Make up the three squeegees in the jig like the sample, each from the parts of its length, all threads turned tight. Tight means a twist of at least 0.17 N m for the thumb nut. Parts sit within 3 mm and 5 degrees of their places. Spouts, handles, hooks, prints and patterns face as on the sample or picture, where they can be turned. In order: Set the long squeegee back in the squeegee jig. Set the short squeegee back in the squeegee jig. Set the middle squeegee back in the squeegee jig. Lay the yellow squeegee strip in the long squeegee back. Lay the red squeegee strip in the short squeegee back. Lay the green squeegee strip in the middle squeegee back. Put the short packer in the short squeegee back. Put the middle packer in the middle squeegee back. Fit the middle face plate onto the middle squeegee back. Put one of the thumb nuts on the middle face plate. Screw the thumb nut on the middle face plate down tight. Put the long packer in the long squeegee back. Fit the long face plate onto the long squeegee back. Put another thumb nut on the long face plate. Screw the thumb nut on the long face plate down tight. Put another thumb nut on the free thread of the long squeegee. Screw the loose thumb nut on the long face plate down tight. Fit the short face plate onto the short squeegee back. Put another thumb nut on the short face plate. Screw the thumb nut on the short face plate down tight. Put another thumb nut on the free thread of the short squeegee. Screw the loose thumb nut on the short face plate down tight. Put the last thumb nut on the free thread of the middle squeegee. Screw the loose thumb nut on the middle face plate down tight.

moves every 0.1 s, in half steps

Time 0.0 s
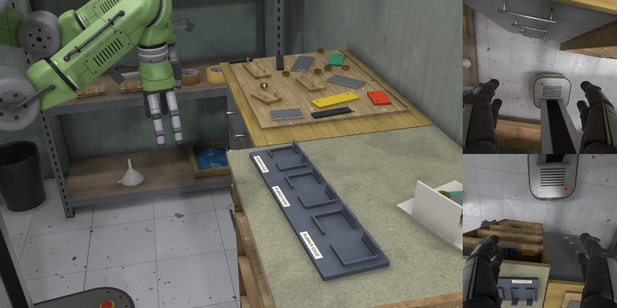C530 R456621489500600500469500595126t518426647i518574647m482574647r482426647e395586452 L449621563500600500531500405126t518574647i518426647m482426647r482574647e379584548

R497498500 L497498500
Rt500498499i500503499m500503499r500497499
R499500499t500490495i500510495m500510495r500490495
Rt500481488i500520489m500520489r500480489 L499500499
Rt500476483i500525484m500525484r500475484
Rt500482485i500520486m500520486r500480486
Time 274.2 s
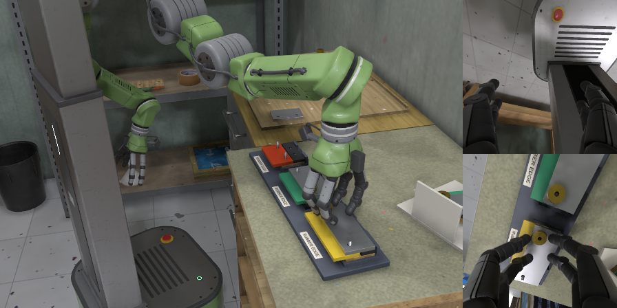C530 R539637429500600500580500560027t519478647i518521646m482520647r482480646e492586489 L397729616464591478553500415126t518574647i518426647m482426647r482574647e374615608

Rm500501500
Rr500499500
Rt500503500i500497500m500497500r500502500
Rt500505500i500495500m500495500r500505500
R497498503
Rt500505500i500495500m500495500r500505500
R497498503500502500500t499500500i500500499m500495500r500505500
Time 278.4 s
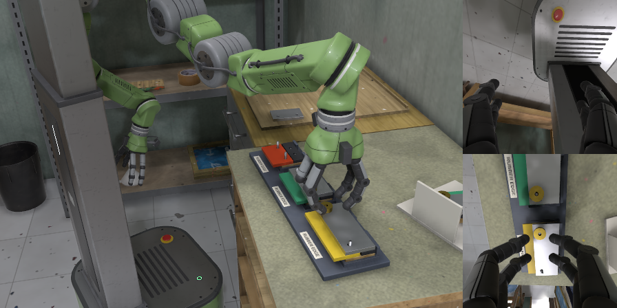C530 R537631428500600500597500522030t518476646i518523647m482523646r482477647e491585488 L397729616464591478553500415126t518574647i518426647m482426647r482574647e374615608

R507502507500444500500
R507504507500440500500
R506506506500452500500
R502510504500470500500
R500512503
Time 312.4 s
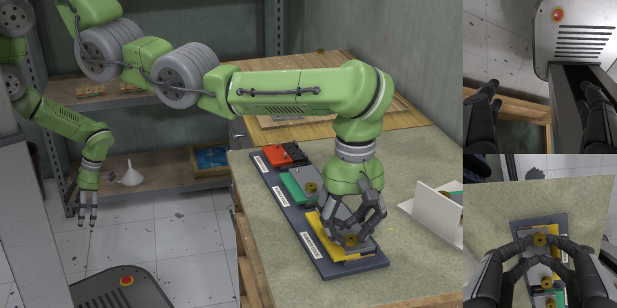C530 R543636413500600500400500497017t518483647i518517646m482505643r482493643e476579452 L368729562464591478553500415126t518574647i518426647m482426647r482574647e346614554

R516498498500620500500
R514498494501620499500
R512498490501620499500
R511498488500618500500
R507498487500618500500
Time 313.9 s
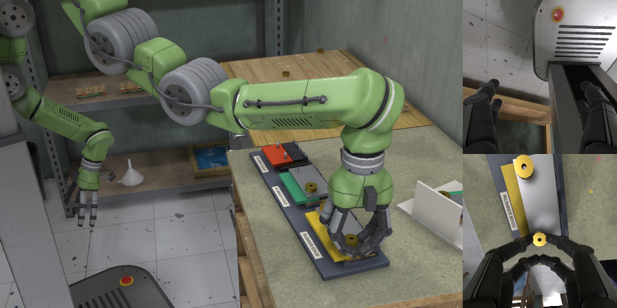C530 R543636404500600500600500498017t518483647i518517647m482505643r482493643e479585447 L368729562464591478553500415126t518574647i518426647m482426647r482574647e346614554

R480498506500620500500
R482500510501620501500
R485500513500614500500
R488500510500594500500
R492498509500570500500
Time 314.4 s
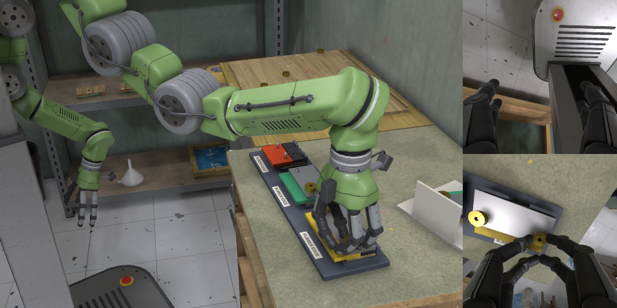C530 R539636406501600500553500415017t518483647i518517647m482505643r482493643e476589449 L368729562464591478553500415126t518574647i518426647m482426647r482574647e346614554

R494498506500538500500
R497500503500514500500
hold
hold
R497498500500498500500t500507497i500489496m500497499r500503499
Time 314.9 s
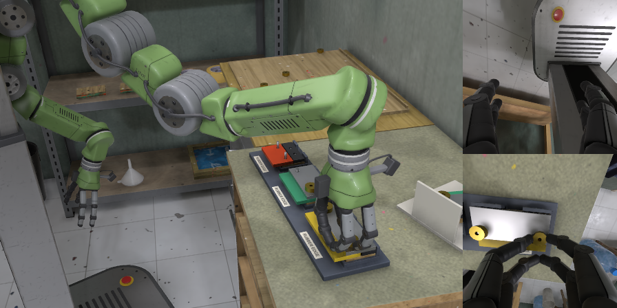C530 R539636407501600500537500407017t518483647i518517647m482505643r482493643e476590449 L368729562464591478553500415126t518574647i518426647m482426647r482574647e346614554

R497498500500496500500t500502499i500496499m500499500r500501500
R497498500500492500500t500499500i500501500m500501500r500499500
R499498499500486500500t500499500m500501500r500499500
R500496497500468500500t500498500i500502500m500502500r500498500
R503494494500448500500t500498500i500502500m500503500r500497500
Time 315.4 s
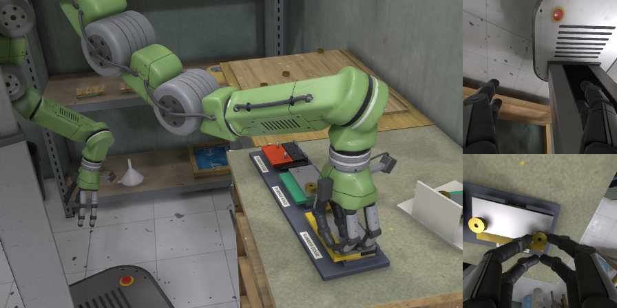C530 R539636406500600500553500415022t518481647i518519647m482507644r482491643e476590449 L368729562464591478553500415126t518574647i518426647m482426647r482574647e346614554

R505494491500420500500t500496500i500505500m500507501r500494501
R510494490499398499500t500498500m500511502r500492502
R514496491499386499500i500502499m500510502r500491502
R515498495500382500500i500499500m500508502r500493502
R517498500500382500500m500505501
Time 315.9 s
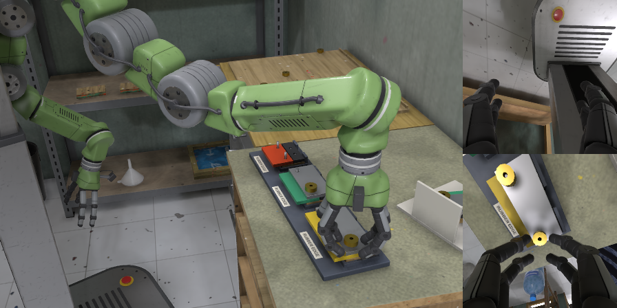C530 R542636404500600501600500492028t518478647i518522647m482519646r482481646e479585447 L368729562464591478553500415126t518574647i518426647m482426647r482574647e346614554

R517496502499382499500r500497501
R516496507499382499500
R513496510499382499500
R510498512500382500500e507480504 Le499500499
R509498517500382500500e506484506
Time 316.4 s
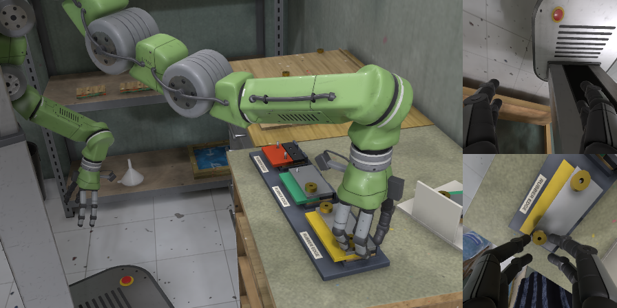C530 R547636406500600500556500583027t518478647i518521647m482521646r482479646e481580447 L368729562464591478553500415126t518574647i518426647m482426647r482574647e346615554

R505498518500382500500e502488510 Le497500503
R502498518499382499500
R496498518499382499500
R493498519500382500500
R491498519500382500500
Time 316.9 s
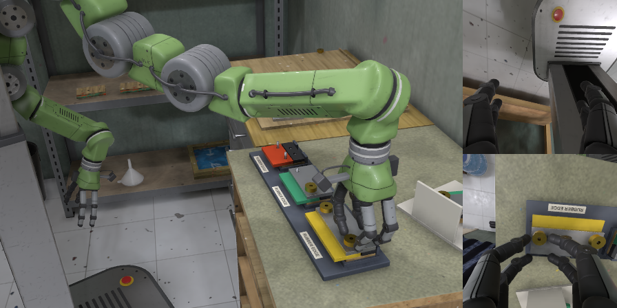C530 R547636411500600500455500589027t518478647i518521647m482521646r482479646e481579450 L368729562464591478553500415126t518574647i518426647m482426647r482574647e346615554

R488498516500382500500
R485498513500382500500
R482498510500382500500
R480498506499382499500
R479498502499382499500
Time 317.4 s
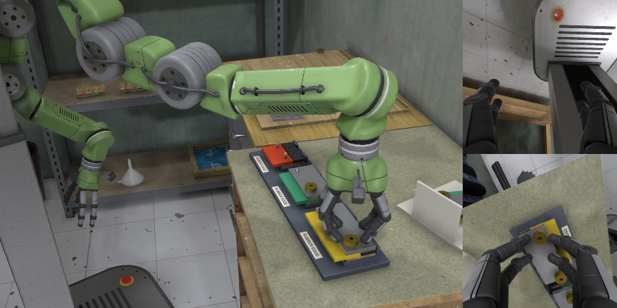C530 R543636413501600500400501505027t518478647i518521647m482521646r482479646e477579452 L368729562464591478553500415126t518574647i518426647m482426647r482574647e346615554

R479498499500382500500
R480498495500382500500
R483498492500382500500e491478497 Le500500500
R486500489500382500500
R488500486500382500500
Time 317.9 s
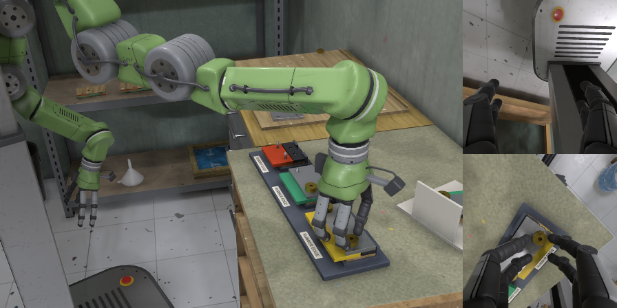C530 R539636411500600500447501416027t518478647i518521647m482521646r482479646e474575452 L368729562464591478553500415126t518574647i518426647m482426647r482574647e346615554

R490500485500386500500
R494500486499406499500
R496500490499432499500
R497500497500462500500
R499498499
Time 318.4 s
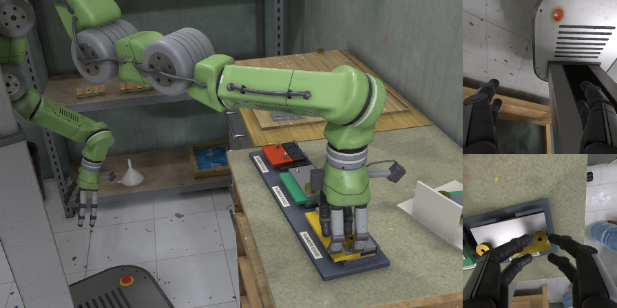C530 R538636408500600500507500400027t518478647i518521647m482521646r482479646e474572451 L368729562464591478553500415126t518574647i518426647m482426647r482574647e346615554

hold
hold
Rt500504499i500497499m500498500r500502500
Rt500506499i500494499m500496500r500504500
R499498501500504500500t500506500i500495500
R497498503500512500500t501500500i500501500m500496500r500504500
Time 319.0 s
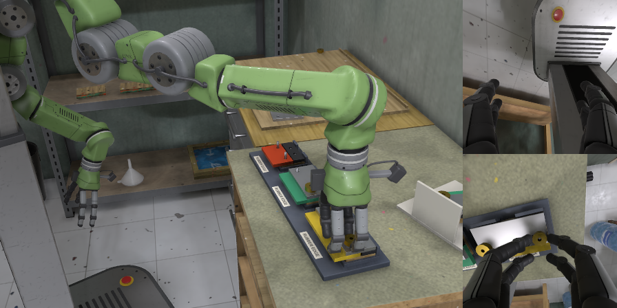C530 R538636408500600500505500400021t518482647i518519647m482518646r482482646e474572451 L368729562464591478553500415126t518574647i518426647m482426647r482574647e346615554

R497498506499528499500t500499500i500501500m500496500r500504500
R499500507500548500500m500496500r500504500
R502498513500576500500t500502499i500499499m500498500r500502500
R505498515500602500500t500506498i500494498m500496498r500504498
R509498517500616500500t500509497i500489496m500492496r500508496
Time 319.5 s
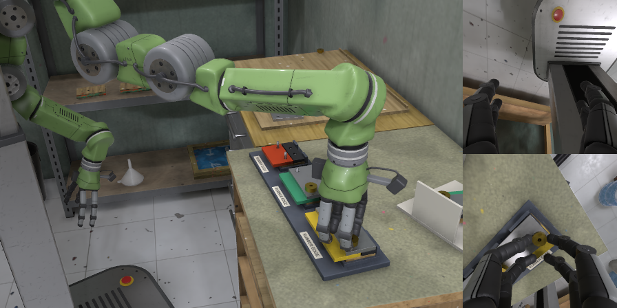C530 R539636411500600500445500417020t518482646i518518646m482513645r482487646e474575452 L368729562464591478553500415126t518574647i518426647m482426647r482574647e346615554

R510498515500618500500t500511496i500486495m500489495r500511495
R512498511500620500500i500487496
R514498508500620500500t500509497i500486496m500495499
R516498504500620500500i500487496r500503499
R516498501500620500500
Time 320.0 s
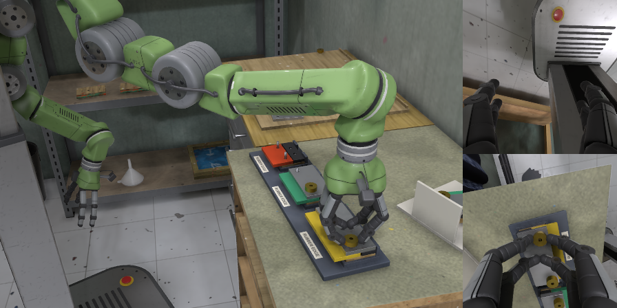C530 R543636413500600500400500508018t518483646i518517646m482506643r482493643e477578452 L368729562464591478553500415126t518574647i518426647m482426647r482574647e346615554

R514498497500620500500
R514498494500618500500
R512498490500618500500
R510498487499620499500
R505498486499618499500
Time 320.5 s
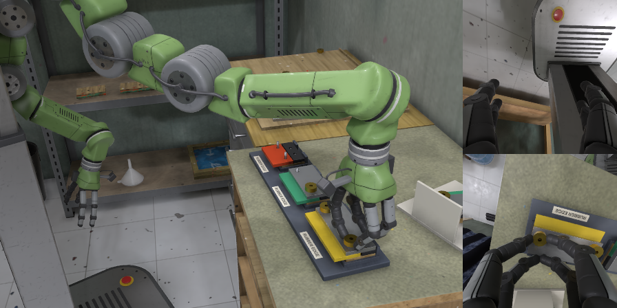C530 R547637410500600500459500591018t518483646i518517646m482506643r482493643e481579450 L368729562464591478553500415126t518574647i518426647m482426647r482574647e346615554

R504498484500618497500
R500498483501620499500
R497498483500620500500
R493498485500618500500
R488498486500620500500
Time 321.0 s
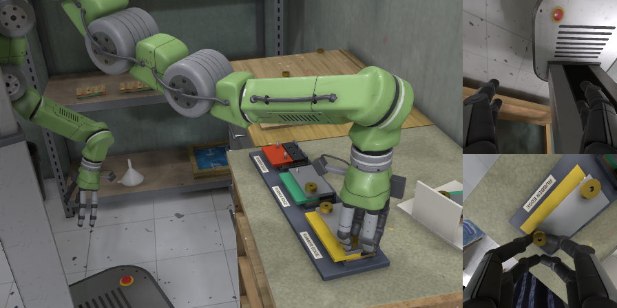C530 R546637406500600500559500581018t518483646i518517646m482506643r482493643e482580447 L368729562464591478553500415126t518574647i518426647m482426647r482574647e346615554

R486498489500620500500
R483498492500620500500
R480498495500618500500
R480500498500618500500
R480500503500618500500
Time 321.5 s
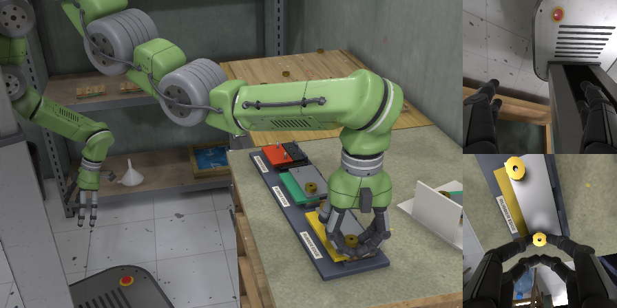C530 R542637404500600500599500488018t518483646i518517646m482506643r482493643e479584447 L368729562464591478553500415126t518574647i518426647m482426647r482574647e346615554

R480498506500620500500
R483498509500620500500
R483500512500616500500
R489500512500596500500
R493498510500570500500
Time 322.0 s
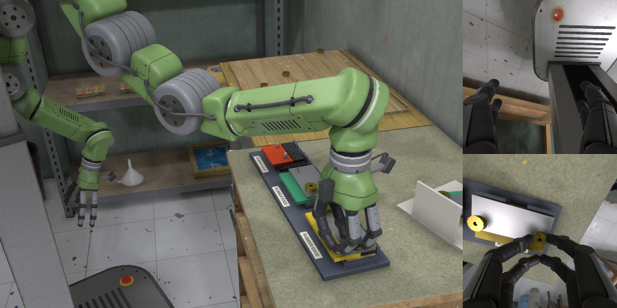C530 R539637406500600500547500412018t518483646i518517646m482506643r482493643e476589449 L368729562464591478553500415126t518574647i518426647m482426647r482574647e346615554

R494498506500538500500
hold
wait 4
R497500500
hold
hold
